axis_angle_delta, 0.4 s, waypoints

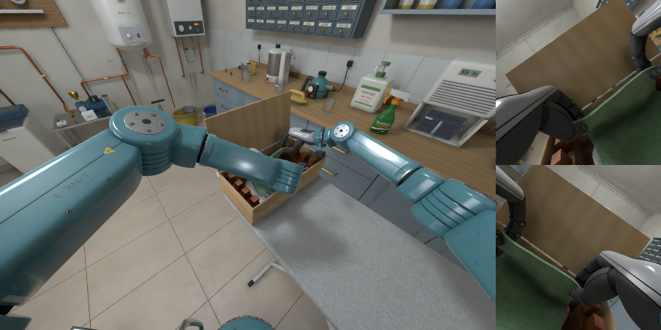R 677 -85 990, 16 40 -90, 66 64 40, 0, tips 16 42 123, 20 55 124, 4 56 124. L 560 36 989, 40 15 -90, -66 -64 -40, 0, tips 15 -40 123, 22 -55 125, 4 -54 124. Base. Head 6 43. Camera 142 8 1395, 73 7 -68, 10 -99 0

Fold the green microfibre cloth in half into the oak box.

right position: -1.1 -1.1 -1.8; rotation: -0.70 0.70 0.15 0.6; thumb: 0.2 1.4 -0.6; index: 0.0 -0.7 -0.3; middle: 0.0 -0.5 -0.2
left position: -1.1 -1.0 -1.8; rotation: -0.81 0.58 0.03 0.9; thumb: 0.3 -1.6 -0.6; index: -0.1 1.1 -0.5; middle: 0.0 0.3 -0.2
base: 0.0 0.0 0.0
